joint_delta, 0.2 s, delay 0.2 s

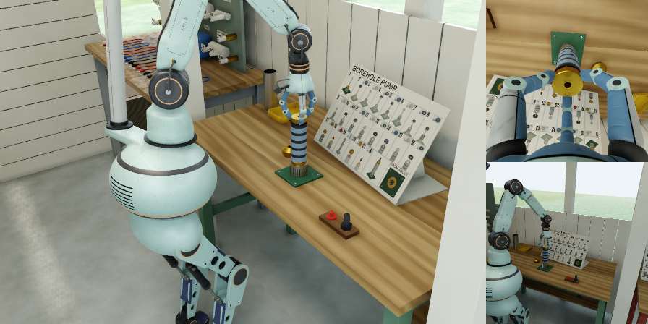R joints 42 10 123 8 41 -97, 277 -255 220, 0 0 -100, 66 75 0, 45, tips 0 -29 146, 27 16 146, -26 16 146. Torso joints 274. Base. Camera -880 -1169 880, 61 62 -49, 69 -72 -6

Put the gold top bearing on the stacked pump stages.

R499508507503486498485t500513496i483490493m518491493
